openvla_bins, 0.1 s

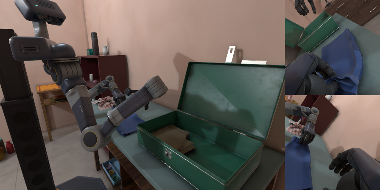R 14 44 766, -3 72 69, -13 -69 71, 41, tips 15 19 124, 21 75 126, 4 75 125, -13 75 122, -28 77 110. L -171 95 1103, 16 98 10, -56 1 83, 0, tips 16 -44 122, 20 -58 125, 4 -57 125, -12 -53 122, -28 -55 109. Base. Camera 450, -3 -96 -28

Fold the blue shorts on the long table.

128 128 128 128 128 128 109 128 128 128 128 128 128 128 128 128 128 128 128 128 128 128 129 122 125 128 128 128 0 128 128 128 128 128 128 128 128 128 128 128 128 128 128 128 128 128 128
